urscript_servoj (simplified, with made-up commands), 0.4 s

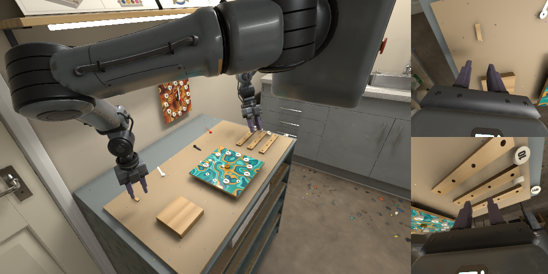R joints 77 53 -122 95 -59 14 -26, 308 -315 82, -41 20 -89, -41 -91 -2, 36. L joints 83 50 -121 92 -54 -6 -69, 451 338 103, 0 0 -100, -36 -93 0, 36. Torso joints 769. Base. Camera -86 584 633, 55 -66 -52, -79 -61 -7
right: servoj([1.3435, 0.9194, -2.1311, 1.6580, -1.0252, 0.2377, -0.4505])
right: rq_move(157)
left: servoj([1.4503, 0.8687, -2.1046, 1.6128, -0.9470, -0.1011, -1.2050])
left: rq_move(157)
set_torso([0.769])
set_base([0.000, 0.000, 0.0000])

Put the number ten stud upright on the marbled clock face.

right: servoj([1.3219, 0.7437, -2.2820, 1.1074, -1.1692, 0.6475, -0.9778])
